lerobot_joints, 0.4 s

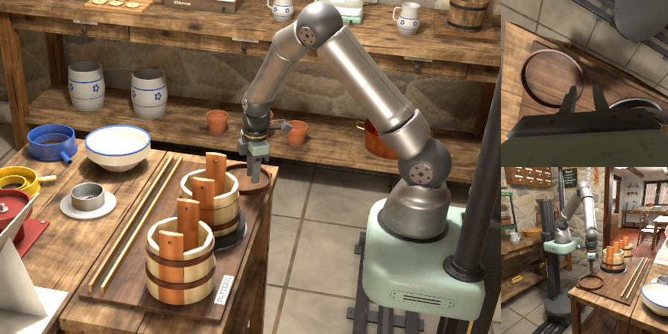R joints 9 40 -24 111 28 34 99, 465 -228 78, 0 0 -100, -50 86 0, 30. Torso joints 501. Base. Camera 187 1356 1042, 15 -85 -50, -98 -20 4
{"j1.pos": 9.0, "j2.pos": 40.2, "j3.pos": -24.0, "j4.pos": 111.0, "j5.pos": 27.5, "j6.pos": 34.4, "j7.pos": 98.6, "grip.pos": 27, "t1.pos": 500.7, "forward.pos": 0.0, "left.pos": 0.0, "turn_left.pos": 0.0}

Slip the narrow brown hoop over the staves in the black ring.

{"j1.pos": 10.6, "j2.pos": 43.4, "j3.pos": -22.1, "j4.pos": 110.6, "j5.pos": 29.3, "j6.pos": 31.5, "j7.pos": 97.0, "grip.pos": 27, "t1.pos": 500.7, "forward.pos": 0.0, "left.pos": 0.2, "turn_left.pos": 0.0}
